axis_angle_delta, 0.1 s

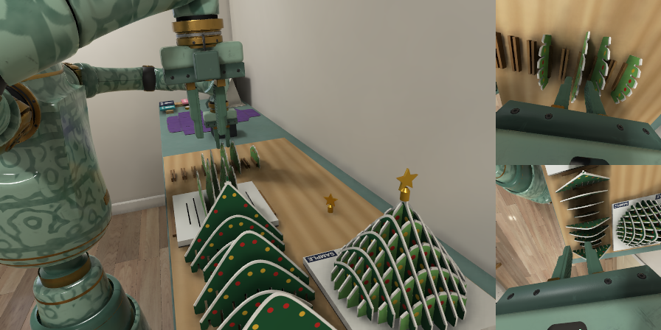R 404 -360 338, -1 1 -100, 100 3 -1, 24. L 513 261 102, -1 0 -100, 100 0 -1, 24. Base. Camera 347 -852 472, 20 90 -38, 97 -25 -8

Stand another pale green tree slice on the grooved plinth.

right position: 0.0 0.0 0.0
left position: 0.0 0.1 0.0; rotation: -0.98 -0.21 0.00 0.5; gripper: 0.0
base: 0.0 0.0 0.0
